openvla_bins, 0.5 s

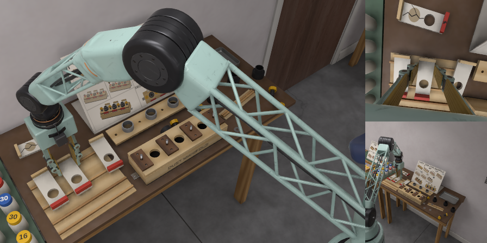R -388 141 1279, -1 64 77, 78 -47 41, 55. Camera 1117, 1 -64 -77

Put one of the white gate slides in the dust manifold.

130 94 88 128 128 128 67
